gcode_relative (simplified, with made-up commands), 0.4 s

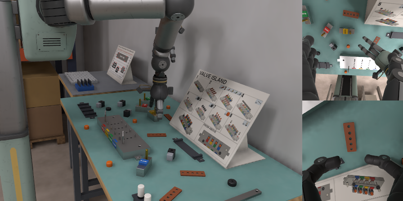R 457 -164 90, 0 0 -100, 35 94 1, 39, tips 0 -29 129, 23 103 129, 0 27 130, -23 103 129. L 555 -16 322, 0 0 -100, 0 -100 0, 126, tips 0 76 145, 23 -74 147, 0 -74 147, -23 -74 147. Base. Camera -54 -1141 534, 41 85 -32, 90 -43 4

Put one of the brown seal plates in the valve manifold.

T1 G91 G1 X2.2 Y-1.8 Z-1.4 A0.0 B0.0 C0.0 S39.0
T2 G91 G1 X2.6 Y-2.3 Z-1.4
